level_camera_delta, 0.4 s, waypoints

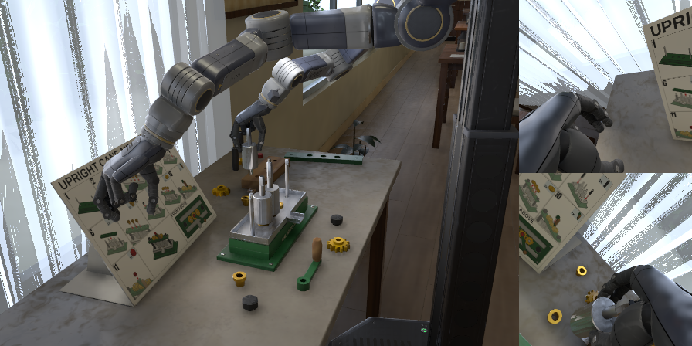R -44 450 1321, 0 100 0, -99 0 15, 38, tips 15 20 124, 24 73 125, 5 73 125, -10 42 56, -22 42 51. L -236 369 760, 0 100 0, 96 0 27, 45, tips 15 -17 125, 24 -76 126, 6 -76 125, -10 -41 66, -21 -39 59. Base. Camera 622, -1 37 93, 100 3 0

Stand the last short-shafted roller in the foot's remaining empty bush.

R556485379500500500485t503533489i498482495m500483494r500500500l500500500 L501500499500500500501t500500500i500500500m500500500r500500500l500500499 B500500500
